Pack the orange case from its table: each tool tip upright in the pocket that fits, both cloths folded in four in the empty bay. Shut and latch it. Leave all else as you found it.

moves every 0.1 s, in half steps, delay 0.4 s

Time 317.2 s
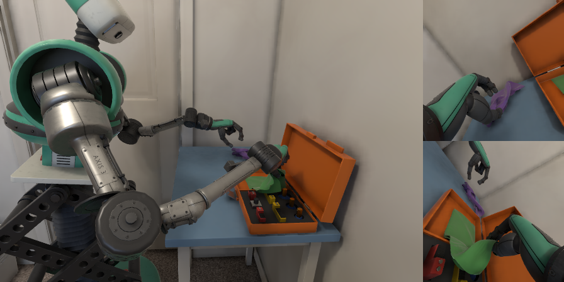C518 R557576421547581535509456589000t514536626i524549625m506550627r490541560l478540554e470558328 L529574489553584510421554471035t515479624i524428625m506428625r490460566l479460559e409572511

R498500518484500500500r500500501l500500501
R499500512490500499500r500500501
R499500506496500500500
hold
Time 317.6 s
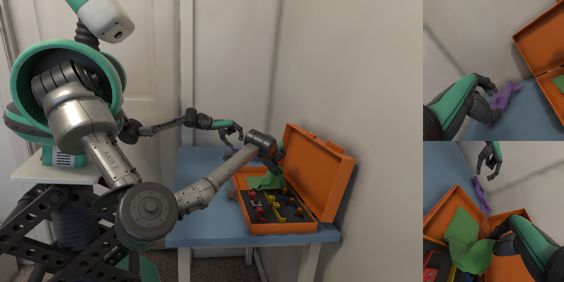C518 R557576426549585520508472596000t514536626i524549625m508550627r490542559l479541553e476557332 L529574489553584510421554471035t515479624i524428625m506428625r490460566l479460559e409572511

hold
Rl501499500
hold
hold
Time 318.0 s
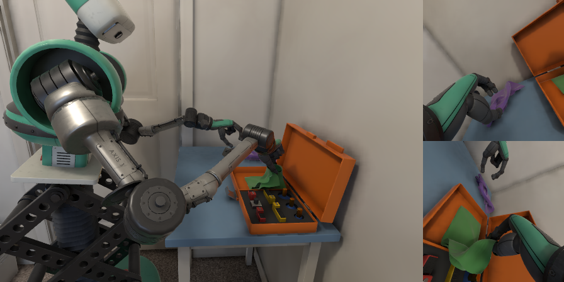C518 R557576428549586515509478597000t514535626i524549625m508550627r490542560l478541554e479556336 L529574489553584510421554471035t515479624i524428625m506428625r490460566l479460559e409572511

hold
hold
hold
hold
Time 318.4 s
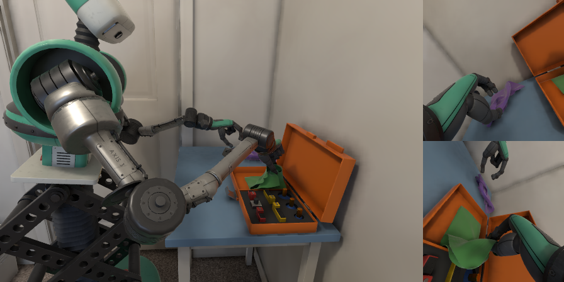C518 R556576428549586515509478597000t514535626i524549625m508550627r490542560l479540554e479556336 L529574490553584510421554471035t515479624i524428625m506428625r490460566l479460559e409572511

hold
R500500504496502500500
R501502510490504501500
R502502518484508500500
R503502525480514500500
R503504529476516499500t501513496
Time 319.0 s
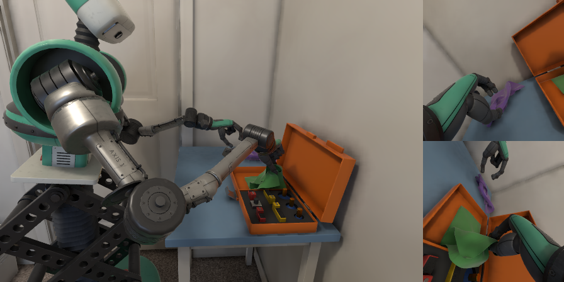C518 R557577428549586514509479597000t514535626i524549625m508550627r490542560l479540554e479556336 L529574489553584510421554471035t515479624i524428625m506428625r490460566l479460559e409572511

R505506529476516499500
R505506529476514499500t501514496i499496499m498494497
R505508529476514501500t501516496m498493497r500500499l500501499
R502510531478514501500t501517495i498495498r500501498
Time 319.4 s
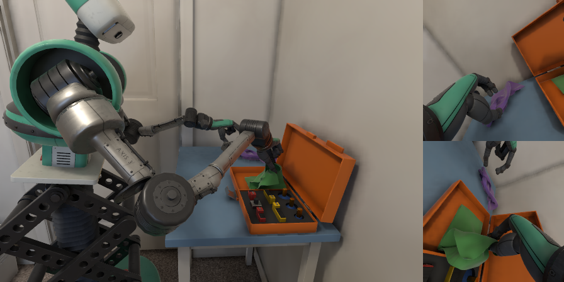C518 R557578432550587500516491598000t514535626i524549625m508550627r490542560l479540554e482557341 L529574489553584510421554471035t515479624i524428625m506428625r490460566l479460559e409572511

R500514530482512502500t502517495m499492496l500501498
R501516528482510502500t502518494r500501498
R503516529482510502500t502516495r500501498l500501498
R503516529484510502500i498495498m499493496
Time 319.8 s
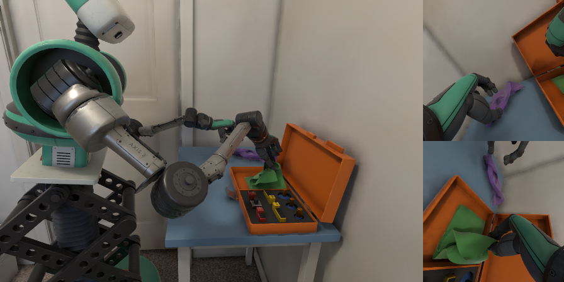C518 R558579437548585479527509596000t514536626i525549625m506550627r490542559l479540554e487556353 L529574489553584510421554471035t515479624i524428625m506428625r490460566l479460559e409572511

R501516526486508502500i498494498
R502512518488506501500t502518495m499492496
R501506512492504501500t501514496i498495498m499493497
Rt501512497i499496499m500494498r500499501l501499501
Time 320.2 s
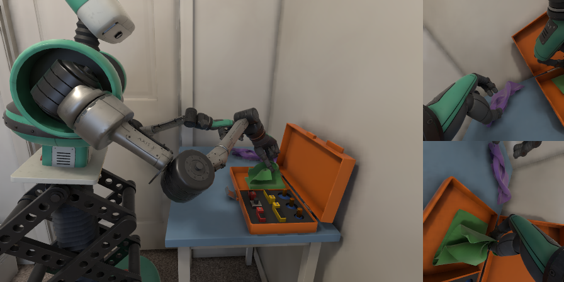C518 R558583443544582464534522591000t514536626i524549625m507550627r490543557l478542552e490554365 L529574489553584510421554471035t515479624i524428625m506428625r490460566l479460559e409572511

Rr500499502l501499502
Rr500499503
Rl500499502
hold
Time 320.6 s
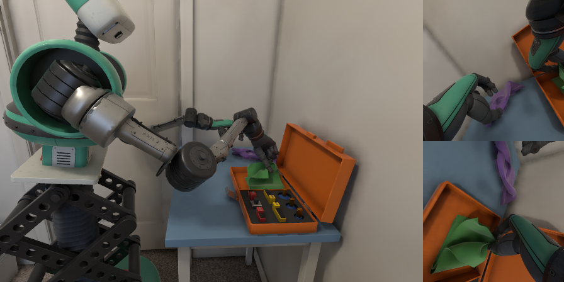C518 R558585446541580455537530588000t514536626i524549625m506550627r490543556l478542551e491552374 L529574490553584510421554471035t515479624i524428625m506428625r490460566l479460559e409572511

hold
hold
hold
Rr500499501
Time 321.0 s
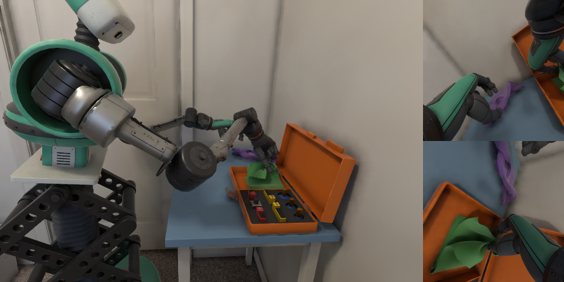C518 R558585446541580456537530588000t515535626i525549625m508550627r490542559l479540554e491552374 L529574489553584510421554471035t515479624i524428625m506428625r490460566l479460559e409572511

hold
hold
hold
hold
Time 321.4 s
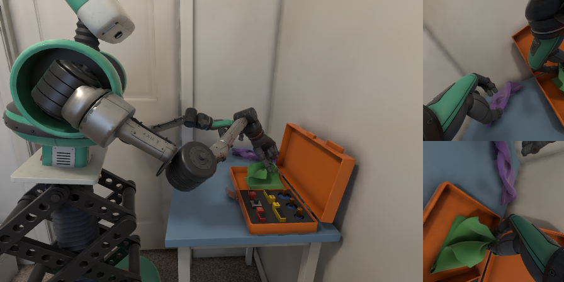C518 R558585446541580456537530588000t515535626i525549625m508550627r490542560l478540554e491552374 L529574490553584510421554471035t515479624i524428625m506428625r490460566l479460559e409572511

hold
R500500500504500499500
R500502500508498497500
R498506498514496498500
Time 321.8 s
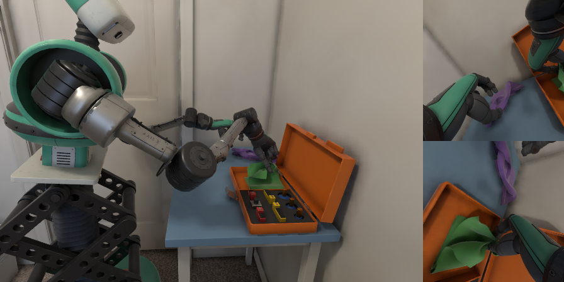C518 R558585446541580456537530588000t515535626i525549625m508550627r490541560l478540554e491552374 L529574490553584510421554471035t515479624i524428625m506428625r490460566l479460559e409572511

R499508496521494496500
R499510496525492495500
R499510496527492495500
R499510496527492495500
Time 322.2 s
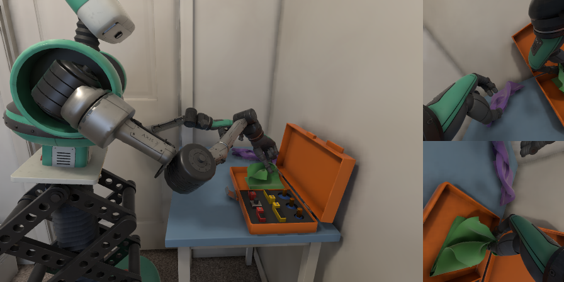C518 R559586446543581459537525589000t515535626i525549625m508550627r490541560l478540554e491553372 L529574490553584510421554471035t515479624i524428625m506428625r490460566l479460559e409572511

R499510496525492497500
R497512496523490497500
R499512496520492498500
R498508498514494498500t501513496m498494496e491504477
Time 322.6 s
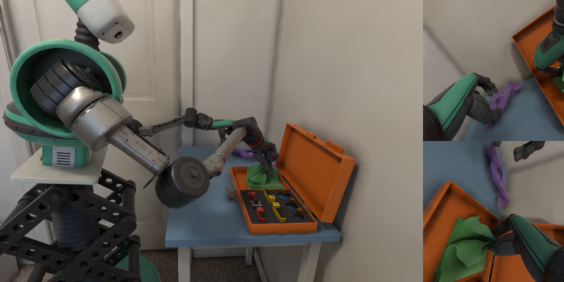C518 R558588446547585477532507594000t515535626i525549625m508550627r490541560l478540554e487558364 L529574489553584510421554471035t515479624i524428625m506428625r490460566l479460559e409572511

R500504498508496499500m498494497
R498502500504498500500
R500502500502500500500t501512497
R500500500
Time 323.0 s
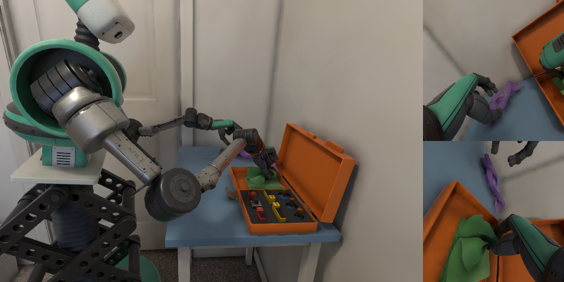C518 R558591446550587494527492596000t515536626i525549625m508550627r490541560l478540554e483561357 L529574489553584510421554471035t515479624i524428625m506428625r490460566l479460559e409572511

hold
hold
hold
Rt501511497i498497499m500495497l500500501
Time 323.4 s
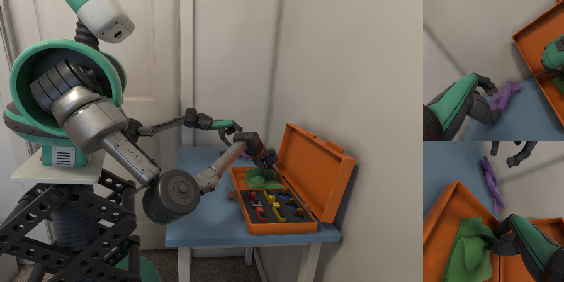C518 R558591446550586497525489596000t514536626i525549625m506550627r490541560l478540554e483561355 L529574490553584510421554471035t515479624i524428625m506428625r490460566l479460559e409572511

Rt501505498i499503500m500502498r500500502
Rt501497498i500513501m500511498r499500503l501499504
Rt501492498i501514500m499515499r499500504l501499504
Rt501491499i499513499m500513499r500500502l500499504
Rt500494500i499507499m500507500r500500502l500500502
Rm500502500
hold
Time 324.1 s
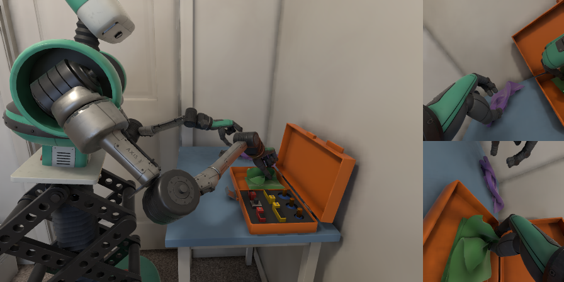C518 R558591446550586497525489596001t515537625i524553626m507553626r490541562l478540556e483561355 L529574489553584510421554471035t515479624i524428625m506428625r490460566l479460559e409572511

Rr500499501
hold
hold
hold
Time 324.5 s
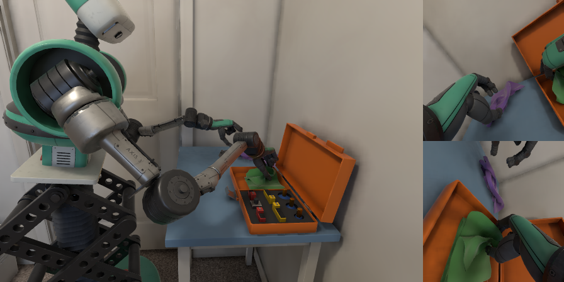C518 R558591446550586497525489596022t515528624i523565625m506566625r490541565l479539559e483561355 L529574489553584510421554471035t515479624i524428625m506428625r490460566l479460559e409572511

R500498500502500500500t500496500i500504500m500504500
R500498500506498499500t500490500i500510500m500509500
R500496500510498499500t500485500i500515500m500514500
R500494500512498499500t500487500i500513500m500512500
R500492502514496500500
R500492502516496498500
R500492502516496498500
R500492500516496500500
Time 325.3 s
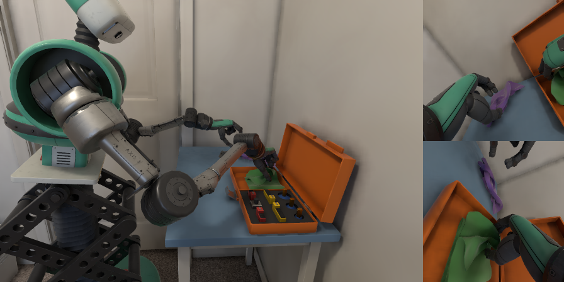C518 R558591446550586501525485596040t515520625i523574626m506574626r490540566l479539559e482562354 L529574490553584510421554471035t515479624i524428625m506428625r490460566l479460559e409572511

R500492502518496500500
R502494500518496498500
R502494496516496498500
R501492492514496500500
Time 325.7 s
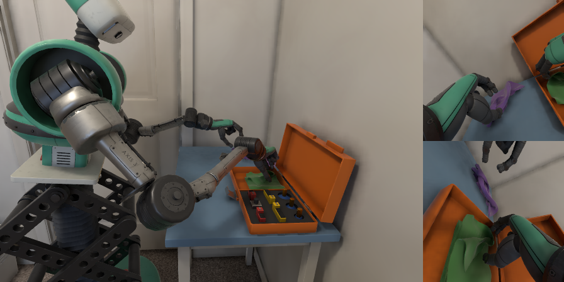C518 R558589447551585512522474594055t515512624i523582625m506582626r490540566l479539559e480562351 L529574490553584510421554471035t515479624i524428625m506428625r490460566l479460559e409572511

R500492486514494502500
R499492478512492499500e505480462
R499492472512492499500e505476460
R502492470512492501500e500480464
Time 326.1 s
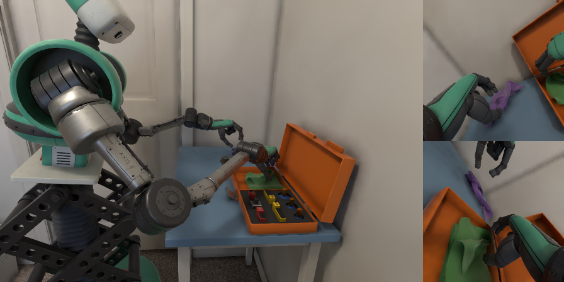C518 R559587447551583524519462591055t515512624i523582625m506582626r490540566l479539559e479563348 L529574490553584510421554471035t515479624i524428625m506428625r490460566l479460559e409572511

R502492470510492501500
R501492474508492501500
R500492482508494501500
R499496488
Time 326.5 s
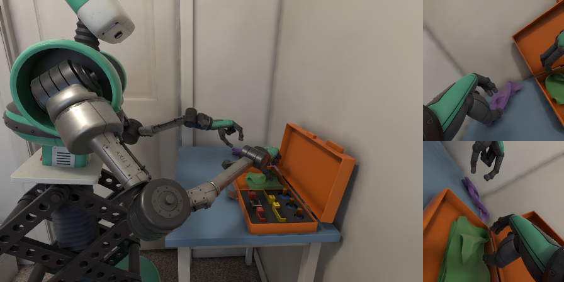C518 R559586443550580534514454587055t515512624i523582625m506582626r490540566l479539559e479559341 L529574489553584510421553471035t515479624i524428625m506428625r490460566l479460559e409572511

R499498494502498500500
hold
hold
hold
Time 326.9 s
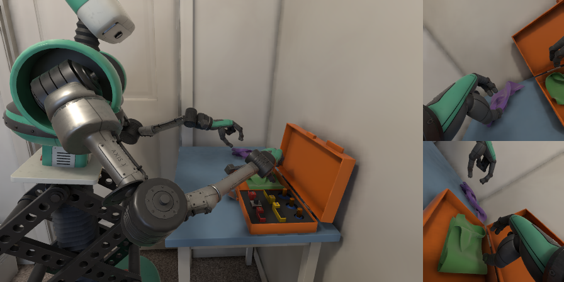C518 R559584438547577542510448585055t515512624i523582625m506582626r490540566l479539559e478557336 L529574489553584510421554471035t515479624i524428625m506428625r490460566l479460559e409572511

R494500499
R486500500500502500500
R476500499500504500500
R466500496500506500500
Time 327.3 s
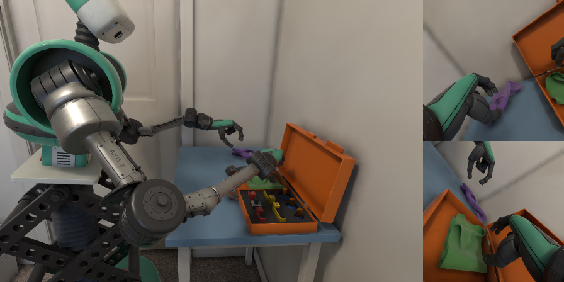C518 R559584437547577543509447584055t515512624i523582625m506582626r490540566l479539559e478557336 L529574490553584510421554471035t515479624i524428625m506428625r490460566l479460559e409572511

R460502497500506500500
R458500499500506500500e476506481
R462500499500504500500
R466502502500504500500
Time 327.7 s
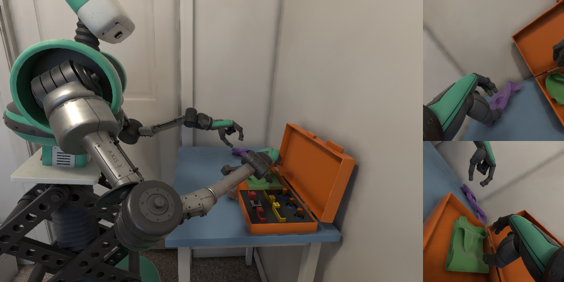C518 R555584437548577542511447584055t515512624i523582625m506582626r490540566l479539559e477557334 L529574490553584510421554471035t515479624i524428625m506428625r490460566l479460559e409572511

R471508507
R476508511
R482508514
R484508516
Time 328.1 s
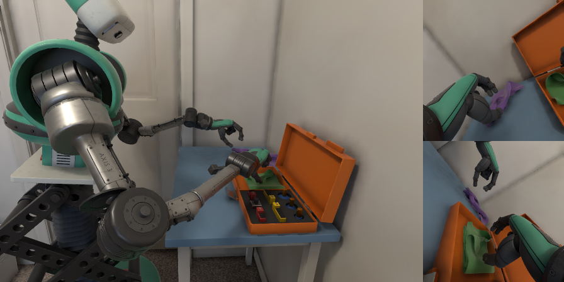C518 R547584437549577540514447584055t515512624i523582625m506582626r490540566l479539559e472558329 L529574489553584510421554471035t515479624i524428625m506428625r490460566l479460559e409572511

R488508517e483524520
R492506515e483524522
R496504514e492518519
R498504514e498510514
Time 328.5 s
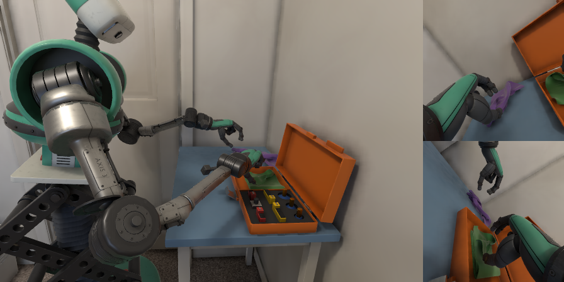C518 R542586439550577540515447584055t515512624i523582625m506582626r490540566l479539559e467563331 L529574490553584510421553471035t515479624i524428625m506428625r490460566l479460559e409572511

R499504510e501506510
R499500506e499502506
R500500504e500502502
hold
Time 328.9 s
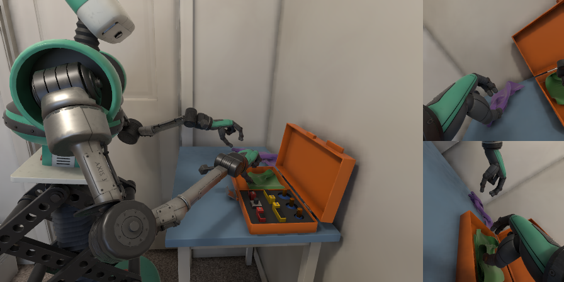C518 R541587442549577540515447584055t515512624i523582625m506582626r490540566l479539559e465567335 L529574489553584510421553471035t515479624i524428625m506428625r490460566l479460559e409572511

hold
hold
hold
hold
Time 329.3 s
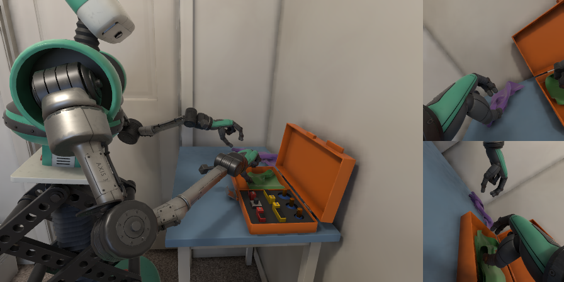C518 R541588444550577540515447584055t515512624i523582625m506582626r490540566l479539559e465568336 L529574489553584510421554471035t515479624i524428625m506428625r490460566l479460559e409572511

hold
R500500502
R501502506
R501502508
R501502510
R503500512
R502498514
R502498514
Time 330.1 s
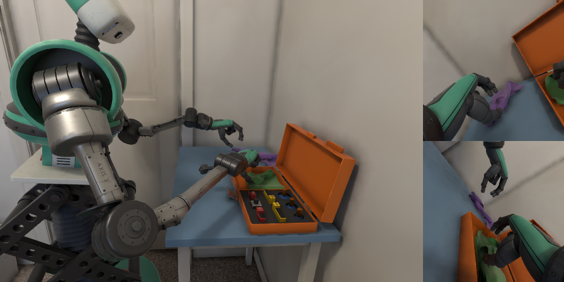C518 R541588444550577540515447584055t515512624i523582625m506582626r490540566l479539559e465568337 L529574489553584510421554471035t515479624i524428625m506428625r490460566l479460559e409572511

R502498514e493514523
R502498514e489516525
R501498512
R503498508
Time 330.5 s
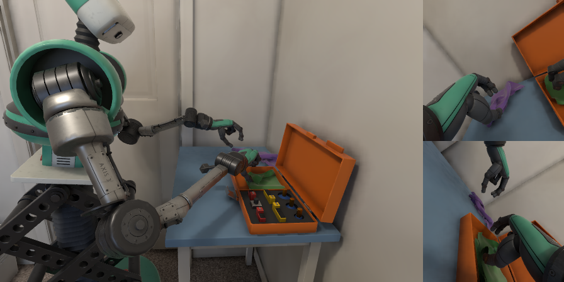C518 R541588447550577540515447584055t515512624i523582625m506582626r490540566l479539559e465569340 L529574489553584510421554471035t515479624i524428625m506428625r490460566l479460559e409572511

hold
R500500500
hold
hold
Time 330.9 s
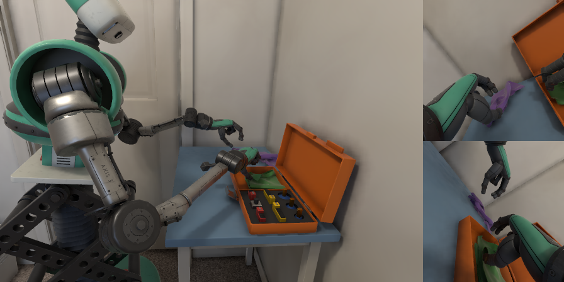C518 R542588450549577540515447584055t515512624i523582625m506582626r490540566l479539559e464572344 L529574490553584510421554471035t515479624i524428625m506428625r490460566l479460559e409572511

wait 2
R500500504
R501498508
R503498512
R504498515
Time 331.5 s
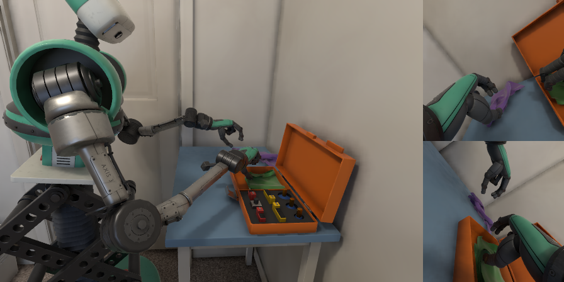C518 R542588450549577540515447584055t515512624i523582625m506582626r490540566l479539559e464572345 L529574489553584510421554471035t515479624i524428625m506428625r490460566l479460559e409572511

R504498517
R504498517
R504496517
R506496517
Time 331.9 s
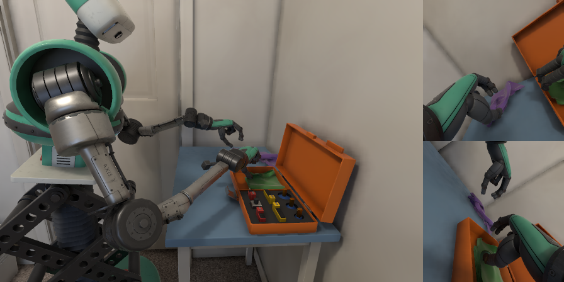C518 R542588452549577540515447584055t515512624i523582625m506582626r490540566l479539559e465572346 L529574489553584510421554471035t515479624i524428625m506428625r490460566l479460559e409572511

R506496519
R504498517
R502496516
R504496517
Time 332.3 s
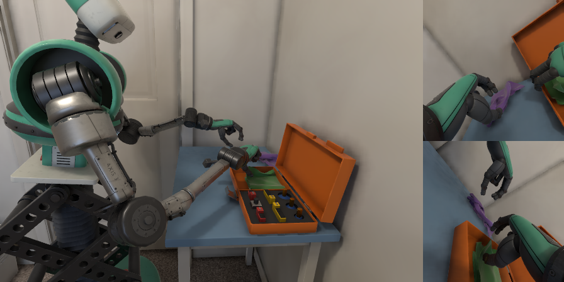C518 R543587456549577540515447584055t515512624i523582625m506582626r490540566l479539559e466573350 L529574489553584510421554471035t515479624i524428625m506428625r490460566l479460559e409572511

R504496517
R504496519
R502496516
R502496516e507498511
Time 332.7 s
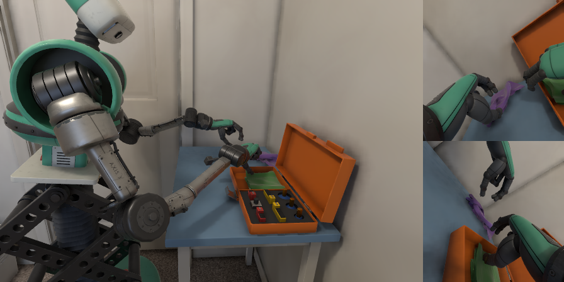C518 R544587460549577540515447584055t515512624i523582625m506582626r490540566l479539559e467573354 L529574489553584510421554471035t515479624i524428625m506428625r490460566l479460559e409572511

R502494514
R503496508
R501498504
hold
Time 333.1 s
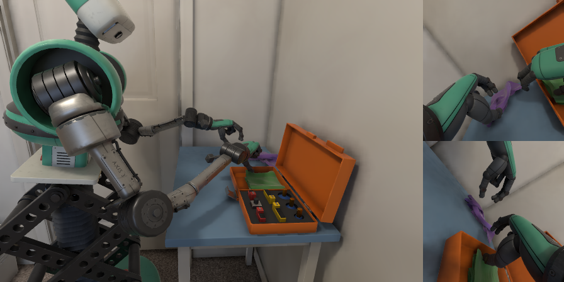C518 R545586463549577540515447584055t515512624i523582625m506582626r490540566l479539559e468573358 L529574490553584510421554471035t515479624i524428625m506428625r490460566l479460559e409572511

hold
hold
R498494498 L498500504t500505500i500494500m500494500
R499486496 L495498509t500510500i500490500m500490500
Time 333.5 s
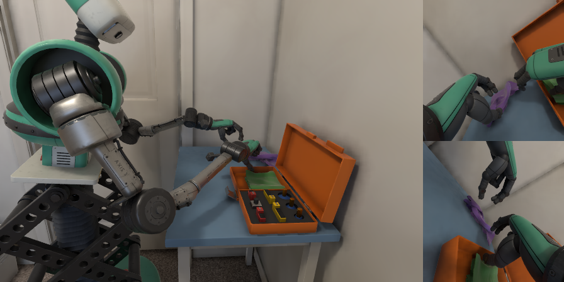C518 R545586465549577540515447584055t515512624i523582625m506582626r490540566l479539559e469573360 L529574490553584510421554471035t515479624i524428625m506428625r490460566l479460559e409572511

R501476492 L490498515t500509500
R501466490 L487500521
R499460488 L485500526
R498458484e506494485 L484500530
R495460471502502500500e501494472 L484502530502498500500
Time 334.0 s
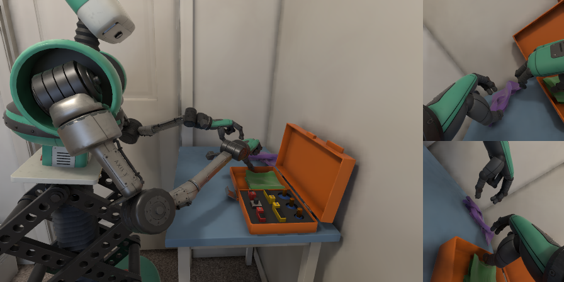C518 R545584465549577540515447584055t515512624i523582625m506582626r490540566l479539559e469573359 L529574491553584510421554471049t515485624i524421625m506421625r490460566l479460559e409572511

R491460457504502500500 L484504530504496502500
R485460440506500501500 L484506528503494504500
R483462427506500499500 L486512529505492505500
R481462423506500499500 L487514527507490505500
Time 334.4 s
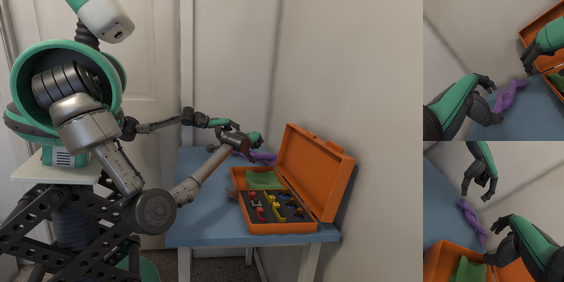C518 R545576461550577540515447583055t515512624i523582625m506582626r490540566l479539559e470572358 L525574497553584510421553471055t515488624i524418625m506418625r490460566l479460559e404570515

R481462423506500501500e479480425 L487516527507488507500
R481462425508500501500e479472423 L489516527507488507500
R481464425508502501500e475470424 L489516527507490507500
R483466427506502501500e472468430 L489514523507490505500
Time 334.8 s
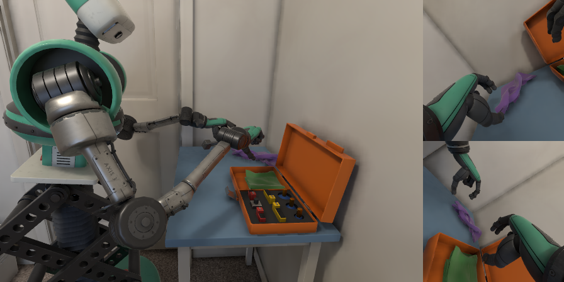C518 R542567448550575543516443581055t515512624i523582625m506582626r490540566l479539559e467571347 L522576503550585516421552469055t515488624i524418625m506418625r490460566l479460559e401569517

R484468434506500501500 L489512521507492505500
R488474450 L492508515506494503500
R494484467502500500500 L495506511504496502500
R498492486
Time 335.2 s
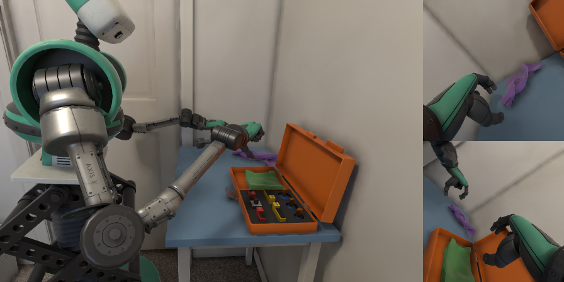C518 R538559432551573546517439578055t515512624i523582625m506582626r490540566l479539559e462566330 L519580509545586524421550465055t515488624i524418625m506418625r490460566l479460559e400569517

hold
hold
hold
hold
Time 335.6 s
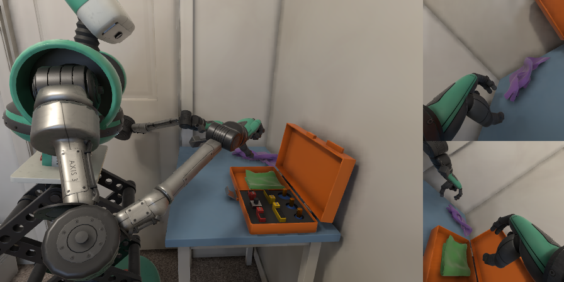C518 R536554422551571548516437576055t515512624i523582625m506582626r490540566l479539559e457560320 L518581512542586529421550464055t515488624i524418625m506418625r490460566l479460559e399569517

L504502502500502498500
L509504507499506494500
L514510516499510488500
L520514521500514484500e482488514
L523516523500518482500
L525516523500518482500
